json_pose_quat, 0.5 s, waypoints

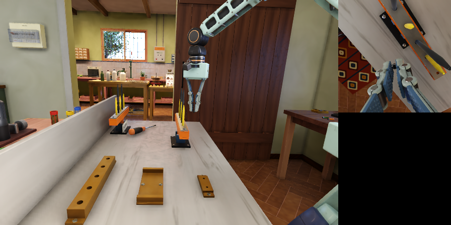R 460 -350 148, -1 1 -100, 98 -19 -1, 8. Base. Camera 457 424 293, 14 -97 -22, -99 -15 3
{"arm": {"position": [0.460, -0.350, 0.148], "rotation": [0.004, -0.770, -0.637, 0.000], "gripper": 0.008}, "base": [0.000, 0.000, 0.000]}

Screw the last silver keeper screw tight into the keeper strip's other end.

{"arm": {"position": [0.510, -0.416, 0.150], "rotation": [-0.002, -0.441, -0.898, 0.000], "gripper": 0.000}}
